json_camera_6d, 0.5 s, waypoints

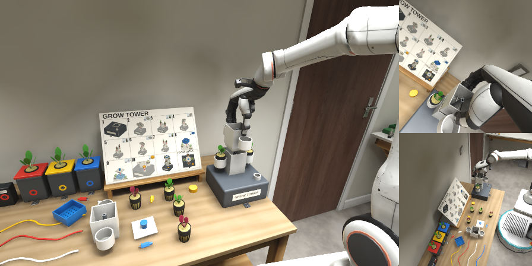R 160 -26 878, -3 92 40, -34 -39 86, 70, tips 21 20 177, 34 111 178, 9 111 178, -14 60 79, -31 60 73. Base. Camera 616, 3 -92 -39
{"arm": {"position": [0.160, -0.026, 0.878], "rotation": [-0.940, 0.108, -0.324, -0.340, -0.385, 0.858], "gripper": 0.070, "thumb": [0.021, 0.020, 0.177], "index": [0.034, 0.111, 0.178], "middle": [0.009, 0.111, 0.178], "ring": [-0.014, 0.060, 0.079], "little": [-0.031, 0.060, 0.073]}, "base": [0.000, 0.000, 0.000]}

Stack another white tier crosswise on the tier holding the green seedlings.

{"arm": {"position": [0.160, -0.018, 0.884], "rotation": [-0.943, 0.106, -0.316, -0.332, -0.385, 0.861], "gripper": 0.056, "thumb": [0.022, 0.046, 0.172], "index": [0.033, 0.097, 0.176], "middle": [0.009, 0.098, 0.175], "ring": [-0.015, 0.061, 0.079], "little": [-0.031, 0.060, 0.073]}, "base": [0.000, 0.000, 0.000]}
